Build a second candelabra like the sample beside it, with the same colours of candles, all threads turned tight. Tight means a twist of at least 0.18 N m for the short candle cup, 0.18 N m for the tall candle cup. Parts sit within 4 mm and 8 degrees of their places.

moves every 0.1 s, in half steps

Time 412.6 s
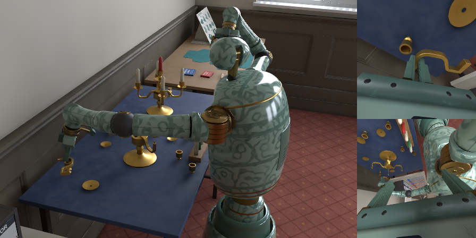C527 R557642696480576438595500469110e614656733 L389727594476597496519500402008e457662551

L549496528500430500500
L550504529499432502500
L553514533497432501500
L555524534497430501500
L553534537497430503500
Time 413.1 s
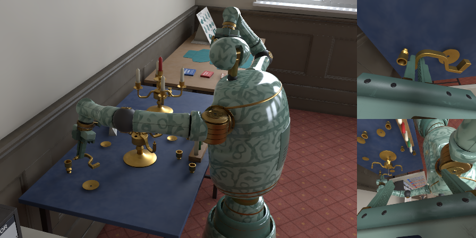C527 R557642696480576438595500469110e614656733 L402730602483597482573500432008e457662558

L553542539497432503500
L547546537495442502500
L539542531495454502500
L523524517496474500500
hold
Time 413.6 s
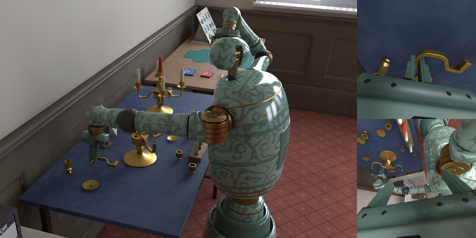C527 R557643696480576438595500469110e614656733 L412741610491596472596500472008e460670571

hold
L501498498
L500500500
L502514501
L502528501
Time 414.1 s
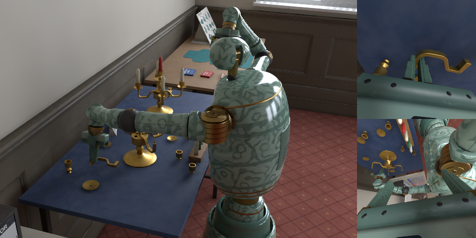C527 R557642696480576438595500469110e614656733 L412742610492596472596500472008e460670571

L503530499
L500522500
L500516500
L501512498502500501522
hold
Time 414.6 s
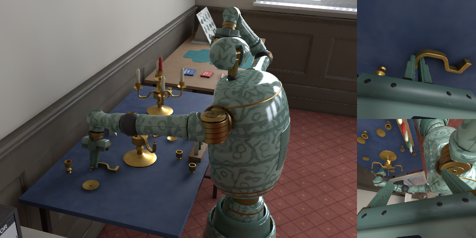C527 R557642696480576438595500469110e614656733 L412748610491596472596501472019e461674573

L503502499
hold
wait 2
L502476501
L502454501503500499506
L499444497520500494500
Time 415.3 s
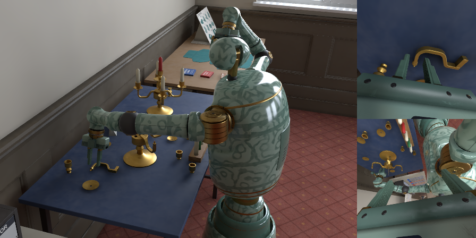C527 R557643696480576438595500469110e614656733 L412744611491596473596501472036e460671571

L501452494541498486500
L501464494557498482500
L503478497564500480500
L505490502568500480500e504530399
L505494504568498480500e511542413
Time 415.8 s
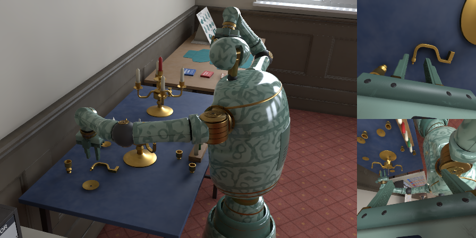C527 R557642696480576438595500469110e614656733 L413736610506598520596500472036e458672546

L504500506568498480500
L502504505568500480500
L498504505565500483500
L496502505555498485500
L497502501535498490500
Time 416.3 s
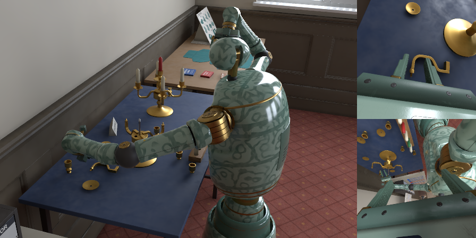C527 R557642696480576438595500469110e614656734 L412736612520570568596500472036e462686535

hold
hold
hold
L501516507500498500500
L501534513502496501500
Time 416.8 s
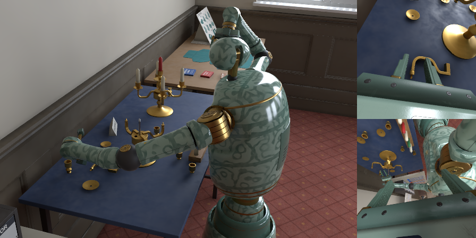C527 R557642696480576438595500469110e614656734 L412737612521565573596500473036e463688536

L501540512
L500536504
L500526500
L502520501
hold
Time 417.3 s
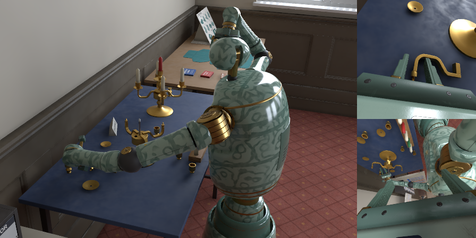C527 R557642696480576438595500469110e614656734 L412746614520564574597501474036e463693540

hold
hold
L501500498499500502464
hold
L501500498500500500500
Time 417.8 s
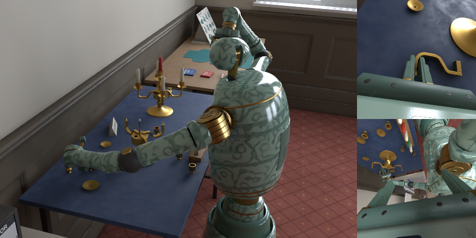C527 R557642696480576438595500469110e614656734 L412746614519565574597501474008e464693539

L500500500
hold
hold
L500476500
L499452497498498499500
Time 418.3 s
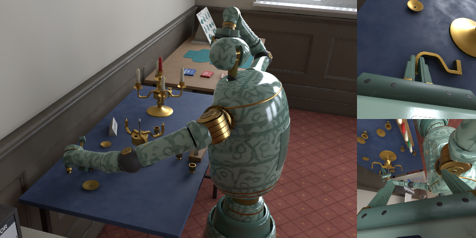C527 R557643696480576438595500469110e614656734 L412745614519565574597501474008e463692539

L493436481490492502500
L487436461479486504500
L480444436463476505500
L480456418450468504500
L484460414445464501500
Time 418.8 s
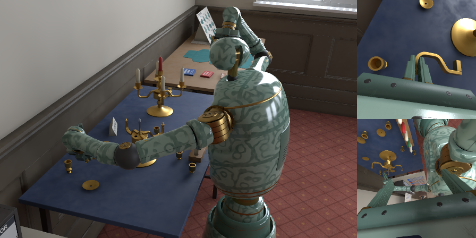C527 R557642696480576438595500469110e614656734 L409731602505582557600500491008e463679526

L489458418444464499500
L497456424443464496500
L504456432443464494500
L514456440448464490500
L517460453453468488500
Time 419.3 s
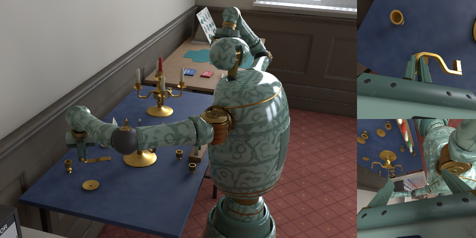C527 R557642696480576438595500469110e614656734 L408721583497599512597500523008e461663525

L512474473471480491500
L505488489
hold
hold
hold
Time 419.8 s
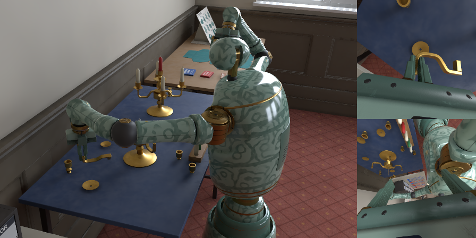C527 R557642696480576438595500469110e614656734 L410718579500600499595501532008e461659528

hold
L504498502
L504500502499500497500
hold
L502498501
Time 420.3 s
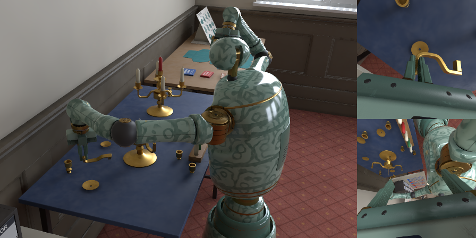C527 R557642696480576438595500469110e614656734 L410718579501600498595500532008e460659529

hold
hold
B500498495
B502491481
B504482463
B505475449
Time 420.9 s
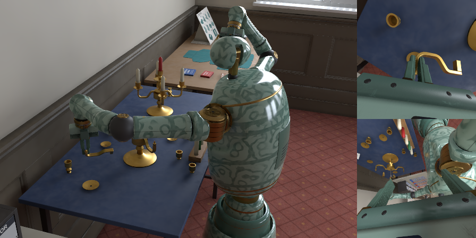C527 R565642702476576440593500463110e621656735 L410718596501600499597499525008e458659539

B505472444
B504475449
B503482462
B501491481
hold
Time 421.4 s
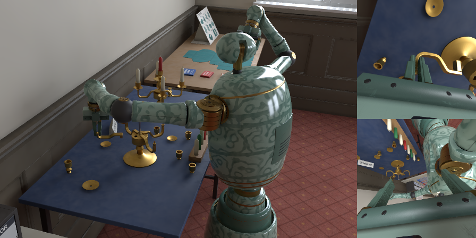C527 R582643714467576443587500450110e645656738 L415718629500600498599500512008e453659569

hold
hold
hold
L514480484480486495500
L525466465461474489500
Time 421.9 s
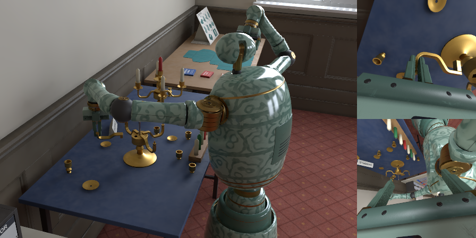C527 R582642713468576443587500451110e645656738 L416716626503599490598499518008e453658570

L536460459452466485500
L547466460451464482500
L559474461451462478500
L567482464452464474500
L565494472459468475500
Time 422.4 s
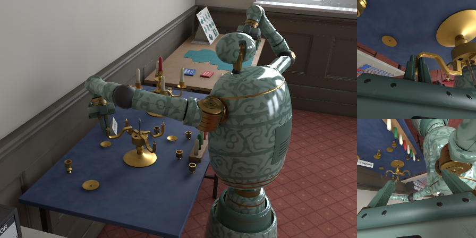C527 R582642713468576443587500451110e645656738 L430710617529585455587496549008e454650582

L557502480469472477500
L537502486481482485500
L516500494
hold
hold
hold
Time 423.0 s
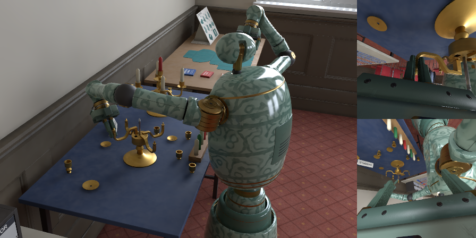C527 R582642713468576443587500451110e645656738 L436711615541576450581495558008e455651586

hold
L501496498
L500496496
hold
L501498498
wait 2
L503508503502500501500
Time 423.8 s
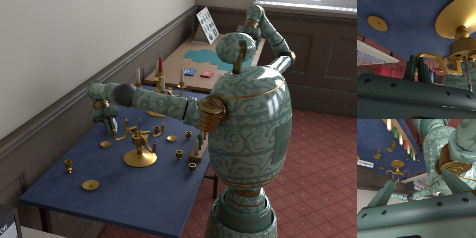C527 R582642713468576443587500451110e645656738 L436710614541576450581495558008e455650586

L504518506502498501500
L504518506502498501500
L503512503
L502508501
L501506498
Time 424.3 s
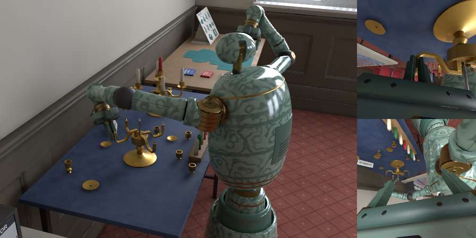C527 R582642713468576443587500451110e645656738 L436714615541577451581495559008e454653586

hold
hold
hold
L500496500
L501494498
L498492499499502502500
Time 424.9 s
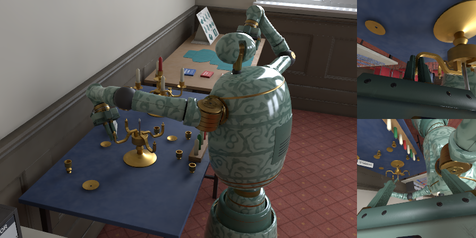C527 R582642713468576443587500451110e645656738 L436715615541577451581495559008e454653586

L498494499499502502500
L500500500499502502500
L500506500
hold
hold
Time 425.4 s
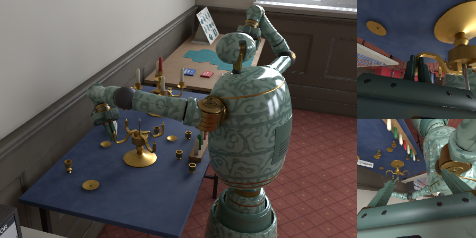C527 R582642713468576443587500451110e645656738 L436715615539577450582496558008e454654586

hold
L501496498
L500494500
L499492497499500502500
L498494495
L498500495
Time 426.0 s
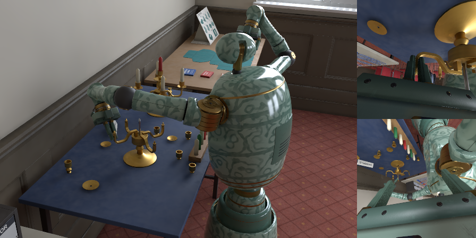C527 R582643713468576443587500451110e645656738 L436714615538577450581497558008e454653586

L497504497
L497504497
hold
hold
hold
L499506497498500504500
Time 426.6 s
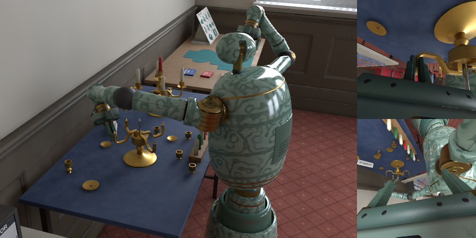C527 R582642713468576443587500451110e645656738 L436715615539577450581496558008e454654586

L500514500
L500520500
L500520500
L501516498
L501512498
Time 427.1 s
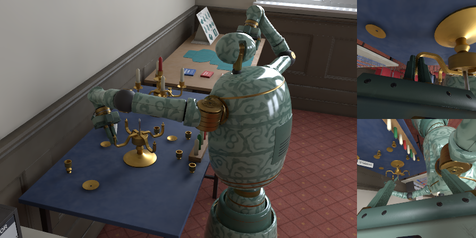C527 R582642713468576443587500451110e645656738 L436720615538578449581498558008e454657586

hold
hold
hold
L500500500499500502518
hold
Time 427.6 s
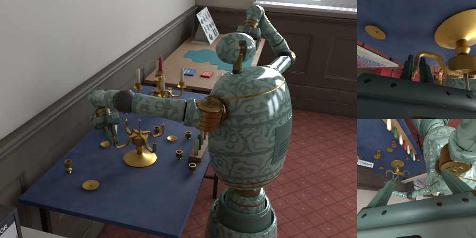C527 R582642713468576443587500451110e645656738 L436721615537578449581499558026e454657586

hold
hold
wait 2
R495528515506496496478 L492474512
R488560532511492494500 L482448525
R482588545518488490500 L482432536505504502500
